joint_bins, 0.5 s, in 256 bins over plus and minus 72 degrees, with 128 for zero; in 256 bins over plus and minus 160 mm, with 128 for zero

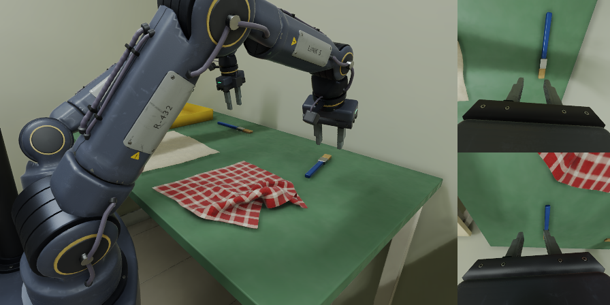R joints -9 33 -5 71 -10 51 -16, 647 -196 123, 45 16 -88, -34 94 0, 42. L joints 1 55 10 24 -31 87 -82, 703 291 124, 24 4 -97, 96 16 25, 42. Torso joints 413. Base. Camera 55 -594 340, 54 76 -36, 82 -57 3

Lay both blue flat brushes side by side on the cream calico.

128 128 128 128 128 128 128 97 128 128 128 129 128 128 128 97 128 154 179 128
